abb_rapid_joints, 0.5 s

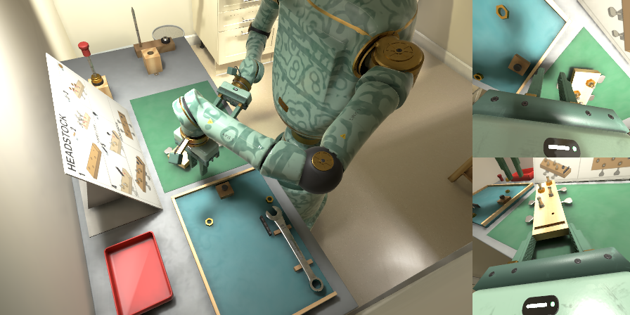R joints -5 36 -47 133 -16 -43 -124, 354 -64 25, 79 50 -34, 53 -84 0, 63. L joints 82 30 -79 92 115 -114 -57, 503 138 82, 0 0 -100, 42 -91 0, 28. Torso joints 348. Base. Camera 642 603 751, -29 -54 -79, -90 42 5
T_ROB_R: MoveAbsJ [-5.0,36.3,-47.3,133.4,-15.9,-43.4,-124.4], vmax, fine, tool0;
T_ROB_R: g_MoveTo 62.9;
T_ROB_L: MoveAbsJ [81.5,30.3,-79.5,92.2,115.1,-114.2,-57.4], vmax, fine, tool0;
T_ROB_L: g_MoveTo 28.4;
Set_torso [348.1];
Set_base [0.0,0.0,0.0];

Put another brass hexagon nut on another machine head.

T_ROB_R: MoveAbsJ [-4.9,36.3,-47.4,133.3,-15.7,-43.3,-124.4], vmax, fine, tool0;
T_ROB_R: g_MoveTo 52.9;
T_ROB_L: MoveAbsJ [84.5,38.0,-84.8,90.7,115.0,-107.1,-16.2], vmax, fine, tool0;
